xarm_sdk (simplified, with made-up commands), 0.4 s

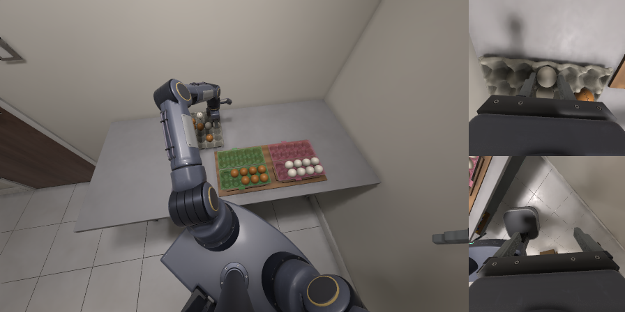R 326 -396 1156, 0 0 -100, 0 -100 0, 110. L 523 524 856, 0 1 -100, -72 -70 -1, 44. Base. Head 35 58. Camera 29 40 1567, 43 30 -85, 57 -82 0
right.set_servo_cartesian([326.0, -396.2, 1156.1, -180.0, 0.1, 0.0])
right.set_gripper_position(850)
left.set_servo_cartesian([523.1, 523.9, 856.3, -179.7, 0.2, -45.8])
left.set_gripper_position(336)
base.move(0.0, 0.0, 0.0)
head.move(35.0, 58.0)

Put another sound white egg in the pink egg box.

right.set_servo_cartesian([325.9, -396.4, 1156.1, -179.9, 0.0, 0.0])
left.set_servo_cartesian([522.6, 524.5, 857.4, -179.7, 0.2, -45.8])
left.set_gripper_position(290)
